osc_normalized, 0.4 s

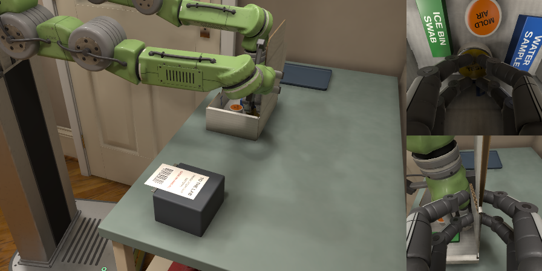R 665 -48 163, 25 87 -42, 96 -28 0, 10, tips 18 -13 144, 18 13 144, -18 13 144, -18 -7 145. L 652 17 42, 10 -3 -99, 28 96 0, 3, tips 18 10 146, 18 -9 146, -18 -10 147, -18 10 146. Base. Camera 621 -980 597, -11 83 -55, 99 13 0

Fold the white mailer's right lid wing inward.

[-0.003, 0.003, -0.004, 0.000, 0.000, 0.000, 1.00, 0.000, 0.033, -0.011, 0.000, -0.036, -0.013, 0.000, -0.047, -0.019, 0.000, 0.046, -0.020, -0.005, 0.001, 0.015, -0.011, -0.015, 0.001, 0.70, 0.002, 0.021, 0.002, 0.000, -0.025, -0.005, 0.000, -0.017, 0.000, 0.000, 0.022, 0.000, 0.000, 0.000, 0.000]
